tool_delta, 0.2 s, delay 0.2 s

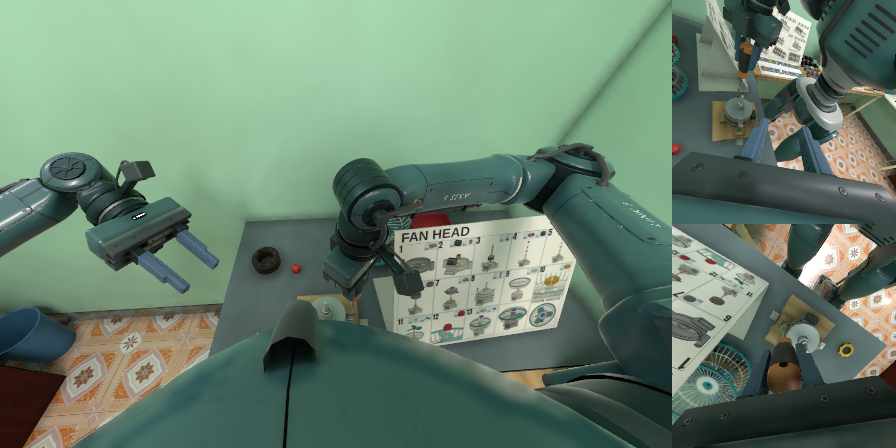R 36 370 188, 2 100 -1, -65 0 -76, 33. L -210 299 173, 76 48 -45, -38 -24 -89, 42. Base. Head -8 48. Camera 1371, 0 74 67, 100 0 0

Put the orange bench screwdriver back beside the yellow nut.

R502500422500500499468 L555471546 B500500500
